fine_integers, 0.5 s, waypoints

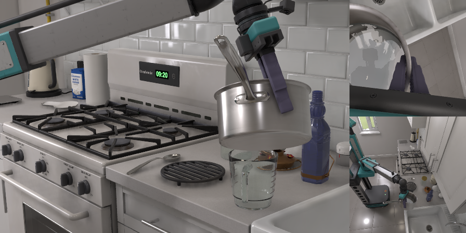R 588 -778 273, 3 -43 -90, -50 -79 36, 9. Camera -247 -1469 497, 61 76 -22, 77 -63 -2
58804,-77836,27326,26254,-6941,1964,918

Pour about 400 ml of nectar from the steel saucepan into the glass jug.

58935,-77225,28590,26301,-7034,2203,0
